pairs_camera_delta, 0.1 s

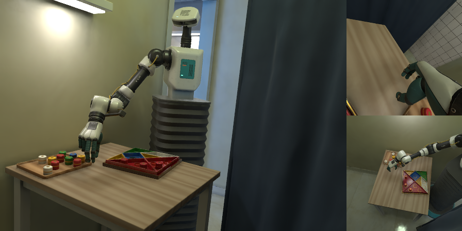R -314 164 1020, -8 99 14, -2 14 -99, 46, tips 15 16 124, 23 78 125, 6 77 125, -10 40 66, -22 39 60. Base. Camera 1206, 9 -99 -14

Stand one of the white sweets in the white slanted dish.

position x=-53 y=-3 z=-16 rotation rx=-1.1 ry=+8.0 rz=+1.5 grip=+1 thumb thumb_x=-1 thumb_y=-1 thumb_z=+0 index index_x=+0 index_y=+0 index_z=+0 middle middle_x=+0 middle_y=+1 middle_z=+0 ring ring_x=+0 ring_y=+0 ring_z=+0 little little_x=+0 little_y=+0 little_z=-1 | base forward=+0 left=+0 turn_left=+0.0
